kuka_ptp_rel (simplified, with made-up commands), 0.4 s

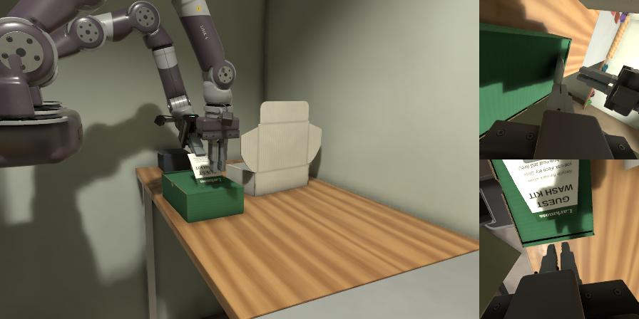R joints -9 39 8 106 7 26 -87, 450 -115 136, 1 5 -100, 100 0 1, 10. L joints 1 55 4 106 -102 -58 110, 450 13 145, -1 -82 -57, 2 -57 82, 0. Torso joints 752. Base. Camera 124 -873 323, 45 87 -20, 89 -45 1

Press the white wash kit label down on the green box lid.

R: PTP_REL {A1 -8.30, A2 4.90, A3 0.34, A4 -4.81, A5 -0.05, A6 -0.87, A7 8.32}
L: PTP_REL {A1 3.78, A2 5.04, A3 1.02, A4 -3.65, A5 -2.05, A6 -0.31, A7 -3.03}
